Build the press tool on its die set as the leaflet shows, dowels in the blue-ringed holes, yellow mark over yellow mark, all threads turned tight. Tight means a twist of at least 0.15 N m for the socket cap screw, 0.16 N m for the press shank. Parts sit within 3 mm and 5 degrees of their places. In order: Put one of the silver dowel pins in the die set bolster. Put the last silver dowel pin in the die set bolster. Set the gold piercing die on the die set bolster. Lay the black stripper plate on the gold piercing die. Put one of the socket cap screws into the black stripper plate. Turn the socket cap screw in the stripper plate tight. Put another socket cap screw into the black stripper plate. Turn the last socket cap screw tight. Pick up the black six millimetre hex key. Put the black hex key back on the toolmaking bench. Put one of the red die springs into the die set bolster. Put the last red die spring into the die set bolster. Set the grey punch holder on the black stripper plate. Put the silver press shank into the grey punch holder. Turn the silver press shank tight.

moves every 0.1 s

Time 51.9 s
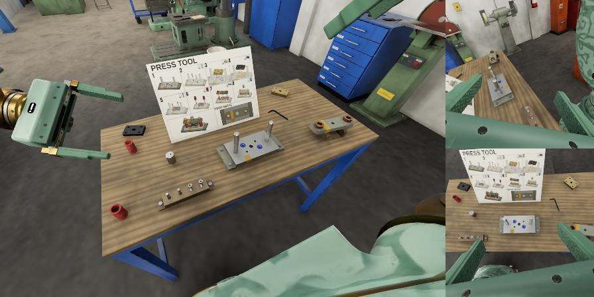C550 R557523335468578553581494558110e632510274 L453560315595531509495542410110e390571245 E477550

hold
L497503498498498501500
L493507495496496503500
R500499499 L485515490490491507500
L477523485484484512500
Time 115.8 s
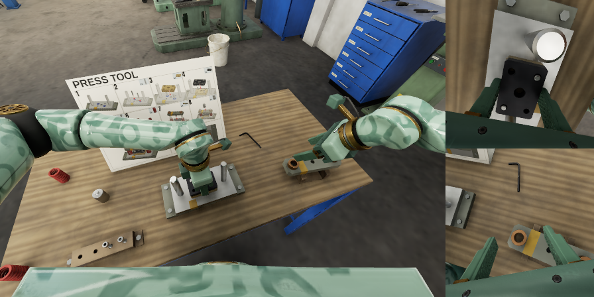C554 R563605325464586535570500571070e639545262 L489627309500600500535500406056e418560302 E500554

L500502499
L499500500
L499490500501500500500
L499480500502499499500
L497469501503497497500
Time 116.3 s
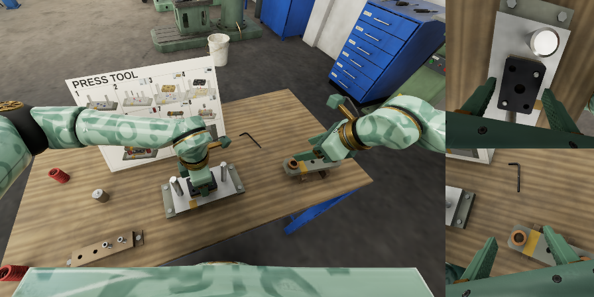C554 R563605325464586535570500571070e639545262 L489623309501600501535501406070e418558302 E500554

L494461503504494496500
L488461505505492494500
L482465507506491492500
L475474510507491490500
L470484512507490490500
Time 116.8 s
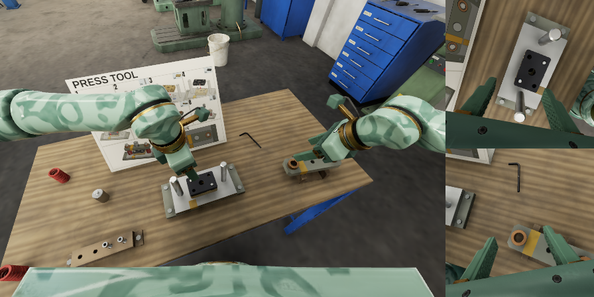C554 R563605325464586535570500571070e639545262 L481604312513598513549505413070e402550296 E500554

L467492512507490489500
L465498513507490489500
L463503514506490489500
L462505514506491489500
L462504513505492490500
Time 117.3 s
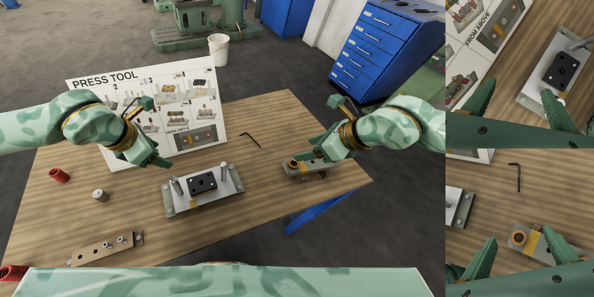C554 R563605325464586535570500571070e639545262 L464603319528592528564504423070e380552272 E500554

L465502511504493492500
L474500508503496495500
L484499505502498497500
L492499503
hold
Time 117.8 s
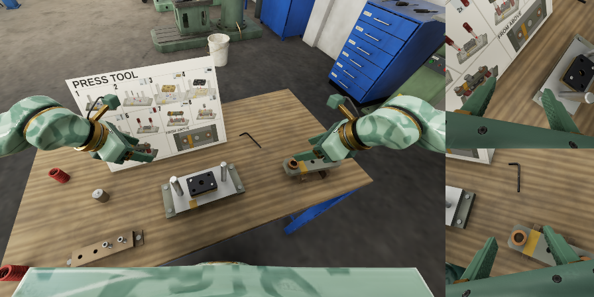C554 R563605325464586535570500571070e639545262 L449604324535587536571501429070e373550259 E500554

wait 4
L501500500
hold
hold
hold
B500500503
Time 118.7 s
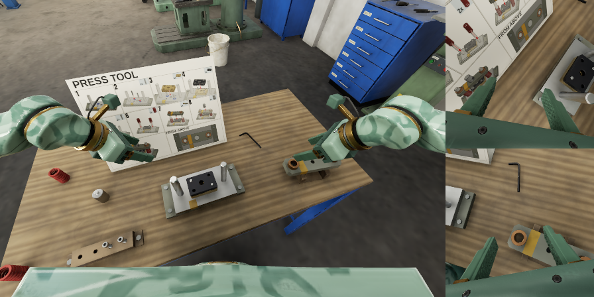C554 R563605325464586535570500571070e639545262 L449604324535587536571501429070e374550260 E500554

B501498515
L500500499 B501495531
B502493545
B503492556
B503491564
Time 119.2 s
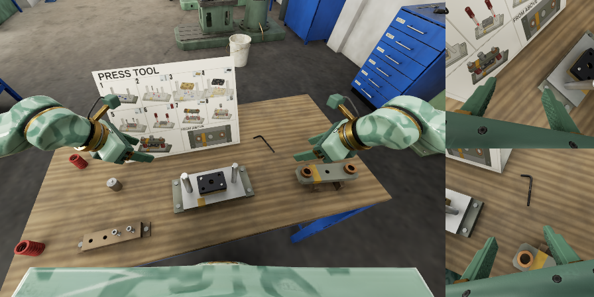C554 R563605325464586535570500571070e639545262 L449604324535587536571501429070e373550260 E500554

B502490568
B502490566
B503491561
B503493552
B502495538
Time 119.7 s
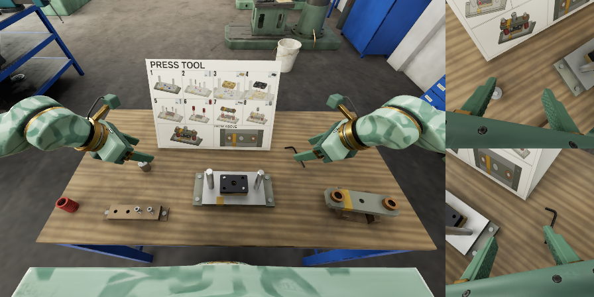C554 R563605325464586535570500571070e639545262 L449604324535587536571501429070e373550259 E500554

B501497522
hold
hold
hold
hold
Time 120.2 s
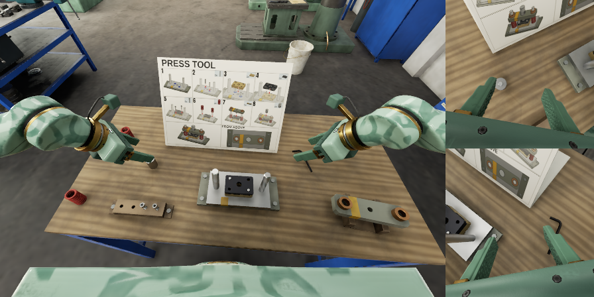C554 R563605325464586535570500571070e639545262 L449604324535587536571501429070e374550260 E500554

L501501496498497500500
L503503491496493500500
L505506484491487499500
L506509477486480499500
L506510475484474500500
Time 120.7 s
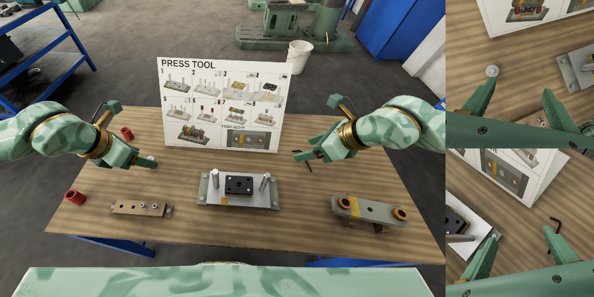C554 R563605325464586535570500571070e639545262 L451606319531590532581493442070e375552261 E500554

L506510475483470501500
L505509476483468502500
L505509476483467503460
L506509475485467504460
L506509475486467505463
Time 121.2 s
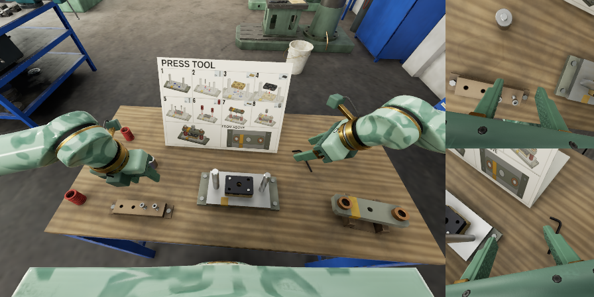C554 R563605325464586535570500571070e639545262 L454612304512598514599487507034e381558270 E500554

L506509475488470506500
L506509476490474506500
L505507481494481504500
L504504487497489503500
L502501493
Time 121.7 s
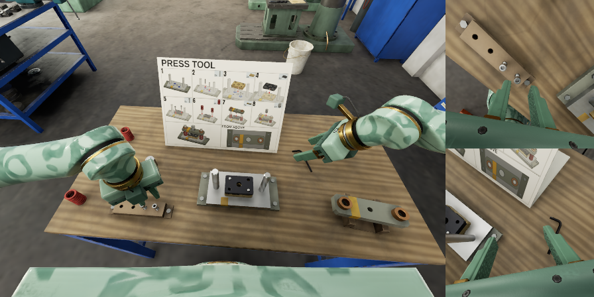C554 R563605325464586535570500571070e639545262 L457616293500600501587499549028e387564276 E500554

L500500498499499500500
hold
hold
hold
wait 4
L500505499
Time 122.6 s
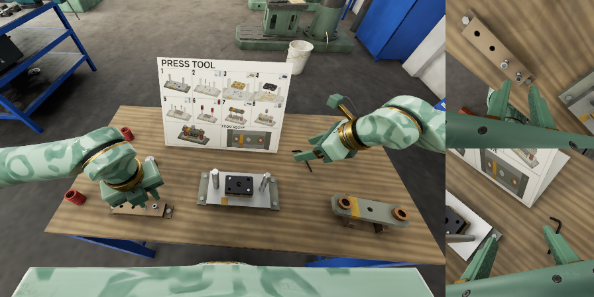C554 R563605325464586535570500571070e639545262 L457617292500600500587500550028e387564276 E500554

L500511499e500502499
L500518498
L500522498
L500519498
L500513498
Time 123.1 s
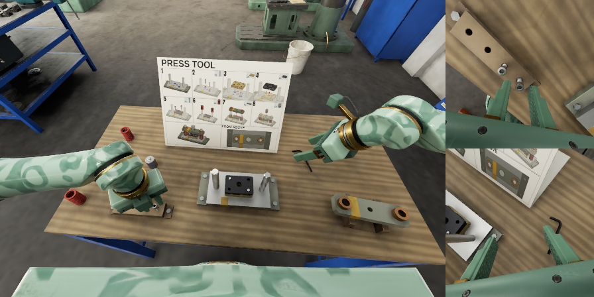C554 R563605325464586535570500571070e639545262 L457626291500600500587500550028e387567274 E500554

L500507499
hold
hold
L500499499500500500472
hold
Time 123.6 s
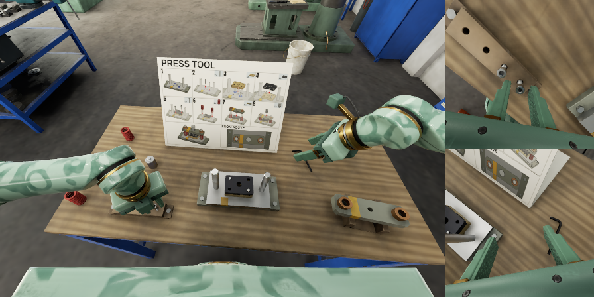C554 R563605325464586535570500571070e639545262 L457628291500600500587500550028e387568274 E500554

hold
hold
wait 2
L500494500
L501487500
L505477498500498500500
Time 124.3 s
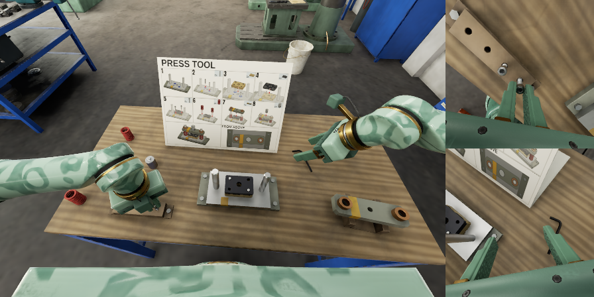C554 R563605325464586535570500571070e639545262 L458625291500600500587500550012e387567275 E500554

L511469495500496500500
L521467493500493501500
L531469491499491501500e530494535
L539473493499489500500e539491540
L542477495500488500500e545489539
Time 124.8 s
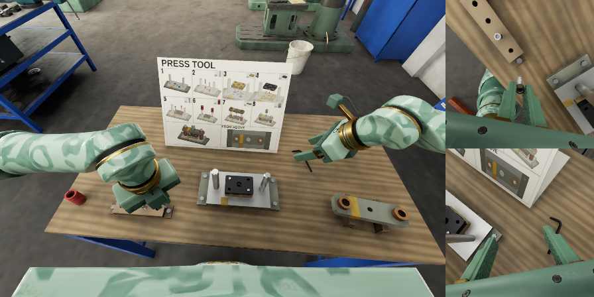C554 R563605325464586535570500571070e639545262 L471609288500600500578500562012e400563290 E500554

L545481499500486500500e549488536
L547484503500485499500e550490529
L547487508499484499500e549491523
L547490512500484499500e547490518
L547493517500484499500
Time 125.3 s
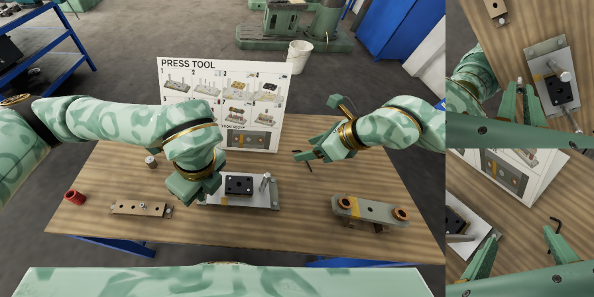C554 R563605325464587535570500571070e639545262 L497600291499600500557501582012e427556305 E500554

L545496522500484499500
L542500526500485499500e536494505
L539505529501487499500e532494503
L534512530501489499500
L528519529501490499500e524505498
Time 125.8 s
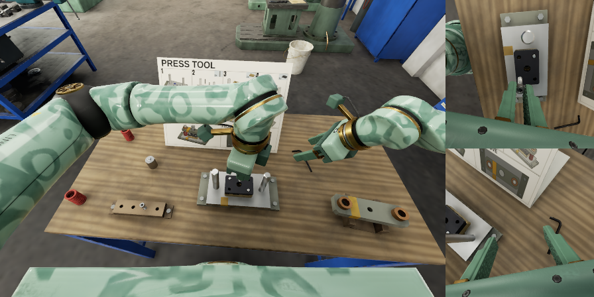C554 R563605325464586535570500571070e639545262 L519602305499600499533502594012e448555308 E500554

L520525522501493499500e516506498
L511527514501496499500e509511497
L504522507e503512496
L501513503
L499506500
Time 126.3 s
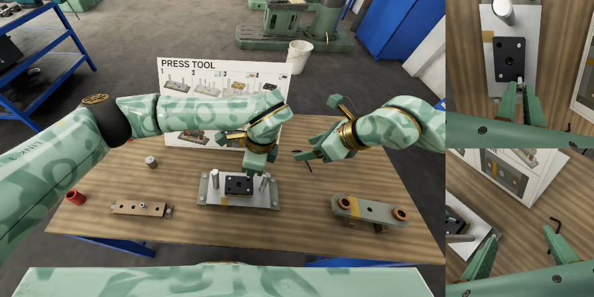C554 R563605325464586535570500571070e639545262 L525613312499600499526501597012e454559307 E500554

L499502500
hold
hold
hold
L500501498501500500500
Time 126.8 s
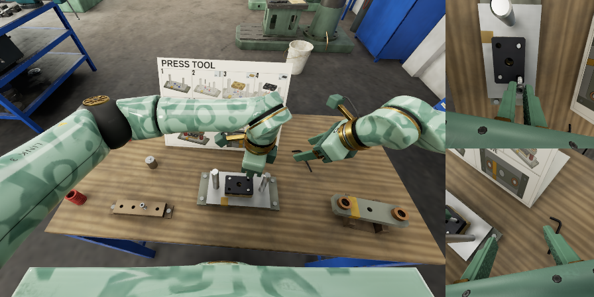C554 R563605325464586535570500571070e639545262 L525614312499600500526500596012e453559307 E500554

L500503497
L500504498
L500504499
L499504499
L499505499
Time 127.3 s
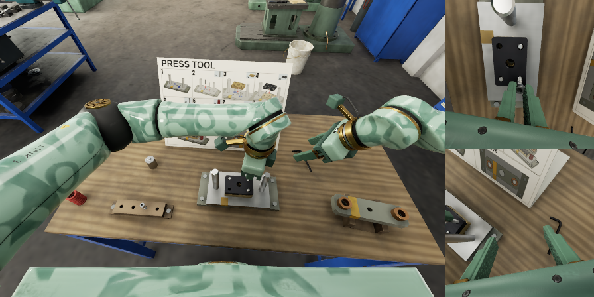C554 R563605325464586535570500571070e639545262 L525616311499600500526500596012e453561306 E500554

L500505500
L500505500e500499501
L500505500e499498501
L500504500e499498501
L500504499e499499500
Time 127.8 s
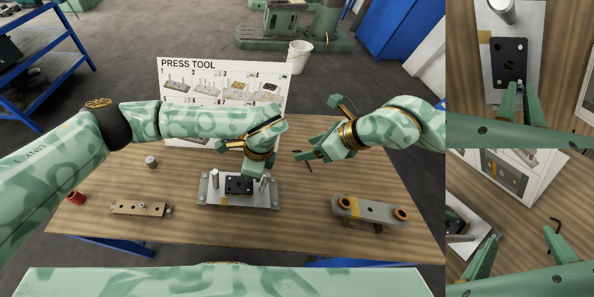C554 R563605325464586535570500571070e639545262 L525619311499600500526500596012e453560306 E500554

L500505499
L500505499
L500505500
L499505500
L499505500
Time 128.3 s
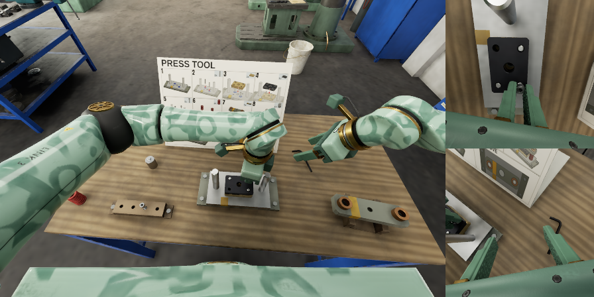C554 R563605325464586535570500571070e639545262 L525622311499600500526500596012e454562306 E500554

L500505500
L500505499
L500499499
hold
hold
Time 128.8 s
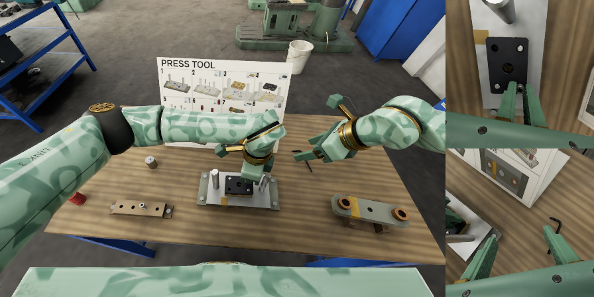C554 R563605325464586535570500571070e639545262 L525623311500600500526500596012e454562306 E500554

hold
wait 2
L499500499500525500500
L499500499500550500500
L499500498500557501500
L498500498500558501500
